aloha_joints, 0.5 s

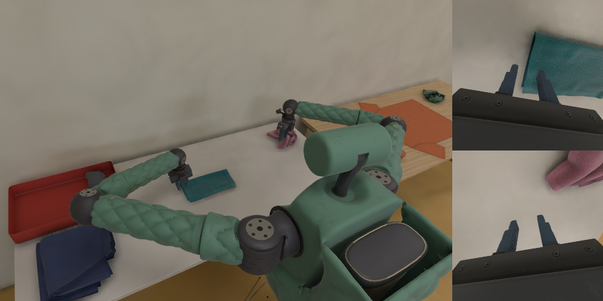R joints 83 65 -91 103 85 -83 24, 752 -432 951, 0 0 -100, 26 -97 0, 35. L joints 84 50 -104 108 84 -67 56, 718 210 849, -1 -13 -99, -4 -99 13, 35. Torso joints 706. Base. Camera -257 600 1990, 64 -41 -65, -48 -88 9
[1.463, 0.877, -1.810, 1.893, 1.471, -1.172, 0.981, 0.32, 1.456, 1.128, -1.592, 1.806, 1.489, -1.454, 0.420, 0.32, 0.706, 0.000, 0.000, 0.000]

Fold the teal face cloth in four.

[1.424, 0.850, -1.819, 1.878, 1.431, -1.142, 1.003, 0.32, 1.456, 1.128, -1.592, 1.807, 1.488, -1.454, 0.421, 0.32, 0.705, 0.000, 0.000, 0.000]
